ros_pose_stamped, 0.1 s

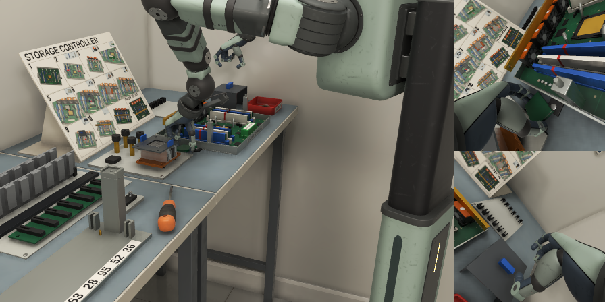R 674 -250 134, 0 -1 -100, 94 35 -1, 34, tips 13 7 93, 13 72 94, 5 36 62, -8 34 55. L 476 165 8, -10 -5 -99, -99 -3 10, 48, tips 13 -10 104, 20 -70 105, 5 -70 105, -8 -34 51. Base. Camera -434 1052 481, 61 -71 -36, -75 -66 2
right_pose: {position: {x: 0.6744, y: -0.2499, z: 0.1338}, orientation: {x: 0.571, y: 0.821, z: -0.004, w: 0.001}}
right_gripper: {position: 0.0345}
right_thumb: {thumb_x: 0.0131, thumb_y: 0.0071, thumb_z: 0.0932}
right_index: {index_x: 0.0126, index_y: 0.0720, index_z: 0.0938}
right_middle: {middle_x: 0.0050, middle_y: 0.0363, middle_z: 0.0623}
right_ring: {ring_x: -0.0082, ring_y: 0.0335, ring_z: 0.0553}
left_pose: {position: {x: 0.4757, y: 0.1650, z: 0.0078}, orientation: {x: 0.716, y: -0.696, z: -0.018, w: 0.050}}
left_gripper: {position: 0.0477}
left_thumb: {thumb_x: 0.0128, thumb_y: -0.0096, thumb_z: 0.1044}
left_index: {index_x: 0.0199, index_y: -0.0698, index_z: 0.1051}
left_middle: {middle_x: 0.0052, middle_y: -0.0700, middle_z: 0.1046}
left_ring: {ring_x: -0.0081, ring_y: -0.0339, ring_z: 0.0513}
base: {forward: 0.0000, left: 0.0000, turn_left: 0.000}

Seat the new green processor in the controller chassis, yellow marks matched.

right_pose: {position: {x: 0.6744, y: -0.2496, z: 0.1340}, orientation: {x: 0.571, y: 0.821, z: -0.004, w: 0.002}}
right_thumb: {thumb_x: 0.0129, thumb_y: 0.0070, thumb_z: 0.0932}
right_index: {index_x: 0.0126, index_y: 0.0718, index_z: 0.0938}
right_middle: {middle_x: 0.0051, middle_y: 0.0363, middle_z: 0.0624}
right_ring: {ring_x: -0.0083, ring_y: 0.0335, ring_z: 0.0547}
left_pose: {position: {x: 0.4744, y: 0.1650, z: 0.0067}, orientation: {x: 0.716, y: -0.696, z: -0.020, w: 0.053}}
left_gripper: {position: 0.0333}
left_thumb: {thumb_x: 0.0136, thumb_y: -0.0208, thumb_z: 0.1036}
left_index: {index_x: 0.0195, index_y: -0.0637, index_z: 0.1046}
left_middle: {middle_x: 0.0051, middle_y: -0.0636, middle_z: 0.1040}
left_ring: {ring_x: -0.0081, ring_y: -0.0339, ring_z: 0.0502}
base: {forward: -0.0001, left: 0.0001, turn_left: 0.000}
